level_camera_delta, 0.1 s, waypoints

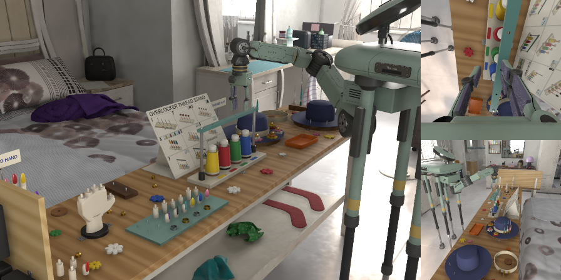R 124 507 1933, 1 100 0, -87 1 50, 40. Base. Camera 786, 0 32 95, 100 0 0

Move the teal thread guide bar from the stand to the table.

R458510491500512501501 B500500500
